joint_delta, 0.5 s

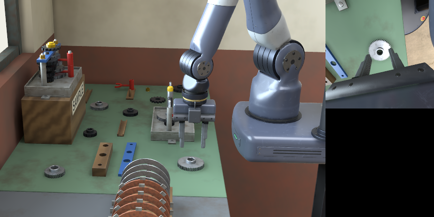R joints -28 31 125 -1 24 120, 299 127 65, 0 -1 -100, -100 1 0, 47. Torso joints 575. Camera 368 1437 669, 1 -93 -36, -100 -2 2

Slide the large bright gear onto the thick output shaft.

R487532489510476505500
